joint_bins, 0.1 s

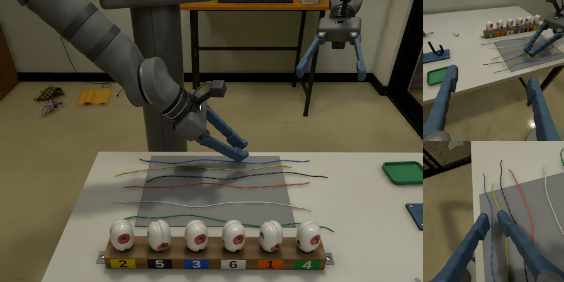R joints 97 14 -138 91 14 10 -95, 536 81 51, 10 71 -70, 95 -29 -16, 16. L joints 79 100 -112 129 -23 3 -99, 444 336 160, 72 -53 -45, -64 -76 -13, 124. Camera 1130 -154 520, -79 23 -57, 28 96 0

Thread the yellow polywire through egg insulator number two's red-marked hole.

126 128 128 127 127 128 127 33 149 130 108 124 134 137 118 255
